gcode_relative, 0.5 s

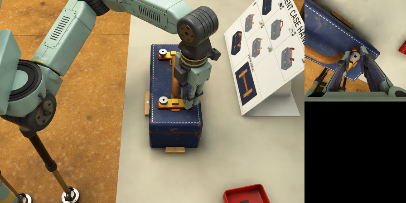R 659 15 964, 0 0 -100, 48 -88 0, 23. Base. Camera 521 -524 1639, 4 62 -78, 100 -8 -1

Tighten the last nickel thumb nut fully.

G91 G1 X0.1 Y-0.6 Z0.2 A0.1 B0.0 C-30.9 S29.8
